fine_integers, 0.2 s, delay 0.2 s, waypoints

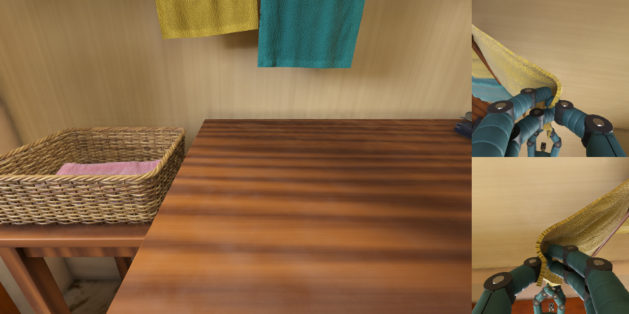R 672 2 1351, 76 65 -2, -2 -2 -100, 0, tips 0 -6 146, 12 5 147, -12 6 147. L 668 199 1357, 76 -64 -7, 10 0 100, 0, tips 0 2 145, 12 -7 147, -12 5 142. Base. Head 0 24. Camera 190 0 957, 91 0 -41, 0 -100 0
67231,199,135128,-14862,6865,-6726,0,0,-641,14559,1152,455,14662,-1151,559,14743,66815,19928,135684,14989,7541,6117,0,0,223,14495,1152,-670,14732,-1151,477,14208,0,0,0,16,4190

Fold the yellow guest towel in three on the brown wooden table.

66776,59,139902,-14842,6844,-6754,0,0,1977,12922,1151,-1544,13573,-1152,-1639,13524,66256,19827,140468,14952,7496,6158,0,0,-2154,12957,1152,1607,13571,-1151,1293,13703,2,-43,0,16,4184
